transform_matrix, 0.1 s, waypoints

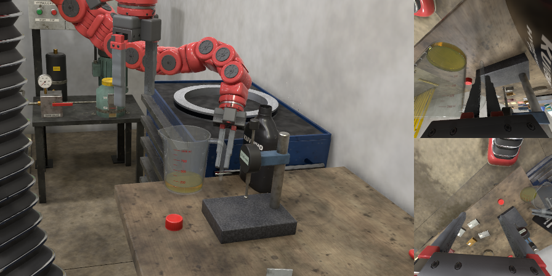R 668 -251 334, 0 0 -100, 0 100 0, 80. L 716 59 93, 17 -58 -80, 94 33 -4, 10. Camera 1133 -922 573, -40 84 -36, 89 45 7
right matrix: -1.000 0.000 0.000 0.668 0.000 1.000 0.002 -0.251 0.000 0.002 -1.000 0.334; gripper: 0.080
left matrix: -0.281 0.944 0.171 0.716 0.746 0.327 -0.581 0.059 -0.604 -0.036 -0.796 0.093; gripper: 0.010

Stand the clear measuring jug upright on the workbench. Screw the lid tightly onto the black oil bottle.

right matrix: -1.000 0.000 -0.001 0.667 0.000 1.000 0.002 -0.251 0.001 0.002 -1.000 0.334
left matrix: -0.279 0.944 0.176 0.716 0.746 0.328 -0.579 0.059 -0.605 -0.030 -0.796 0.084; gripper: 0.000
